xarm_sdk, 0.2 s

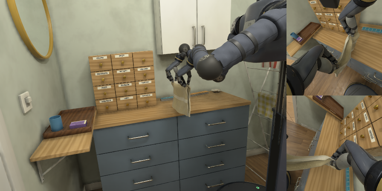R 492 -241 188, -10 -3 -99, 99 4 -10, 3, tips 12 29 125, 18 47 124, 3 48 126, -13 48 122, -28 49 109. L 417 -101 191, -15 -26 -95, -97 24 9, 1, tips 16 -32 125, 17 -50 125, 4 -47 123, -12 -47 121, -28 -48 109. Base. Camera 480 994 419, 18 -95 -25, -98 -16 -9
right.set_servo_cartesian([491.8, -240.7, 188.2, -174.0, 1.5, 92.7])
right.set_gripper_position(27)
right.move_thumb(12.0, 29.4, 125.0)
right.move_index(17.5, 46.8, 124.2)
right.move_middle(2.9, 48.2, 125.9)
right.move_ring(-12.5, 47.7, 121.7)
right.move_little(-27.8, 48.6, 109.4)
left.set_servo_cartesian([417.2, -101.3, 191.2, 174.9, -16.6, -102.3])
left.set_gripper_position(12)
left.move_thumb(16.0, -32.1, 125.0)
left.move_index(16.9, -49.7, 125.1)
left.move_middle(3.9, -47.2, 123.4)
left.move_ring(-11.7, -46.6, 120.9)
left.move_little(-27.9, -48.5, 109.4)
base.move(0.0, 0.0, 0.0)

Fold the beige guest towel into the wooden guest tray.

right.set_servo_cartesian([492.4, -241.6, 188.6, -174.1, 1.6, 92.9])
right.set_gripper_position(0)
right.move_thumb(17.3, 55.2, 116.6)
right.move_index(19.3, 36.2, 120.0)
right.move_middle(4.4, 41.6, 122.1)
right.move_ring(-12.3, 47.4, 121.3)
right.move_little(-27.7, 48.6, 109.4)
left.set_servo_cartesian([416.4, -100.3, 190.1, 174.7, -16.4, -102.1])
left.set_gripper_position(0)
left.move_thumb(17.5, -56.0, 116.5)
left.move_index(19.2, -36.1, 120.0)
left.move_middle(4.3, -45.5, 122.3)
left.move_ring(-11.7, -46.5, 120.8)
left.move_little(-27.8, -48.4, 109.4)
base.move(0.0, 0.0, 7.4)
